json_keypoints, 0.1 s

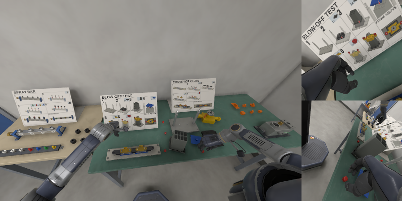R 353 -399 40, 0 0 -100, 16 99 0, 26, tips 15 26 124, 24 68 125, 6 67 125, -10 40 66, -22 39 59. L 493 172 112, 0 0 -100, -100 0 0, 5, tips 15 -32 124, 15 -62 125, 6 -43 74, -10 -40 66, -21 -40 59. Base. Camera 116 -10 734, 73 -8 -67, -11 -99 0
{"right": {"points": [352.8, -399.7, 159.8, 349.0, -422.1, 39.8, 356.5, -376.4, 39.9], "thumb": [15.1, 26.2, 124.2], "index": [23.5, 67.5, 125.1], "middle": [6.2, 67.3, 125.4], "ring": [-9.9, 40.3, 66.4], "little": [-21.6, 38.7, 59.4]}, "left": {"points": [493.3, 172.5, 231.5, 480.0, 172.1, 111.6, 505.4, 172.2, 111.5], "thumb": [14.5, -32.1, 124.4], "index": [15.5, -61.6, 125.2], "middle": [6.0, -43.4, 73.9], "ring": [-9.8, -40.4, 65.8], "little": [-21.1, -39.5, 59.3]}, "base": [0.0, 0.0, 0.000]}

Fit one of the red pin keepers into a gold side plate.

{"right": {"points": [349.9, -398.9, 144.1, 346.1, -421.2, 24.0, 353.5, -375.9, 24.1], "thumb": [15.1, 26.5, 123.6], "index": [23.7, 67.4, 124.8], "middle": [6.1, 67.6, 124.8], "ring": [-9.9, 40.3, 66.9], "little": [-21.4, 38.7, 59.4]}, "left": {"points": [493.6, 172.4, 231.5, 480.0, 171.9, 111.6, 505.6, 172.0, 111.4], "thumb": [14.6, -31.9, 124.4], "index": [15.1, -61.8, 125.2], "middle": [5.8, -43.1, 73.7], "ring": [-9.8, -40.4, 65.0], "little": [-20.8, -39.5, 59.4]}}
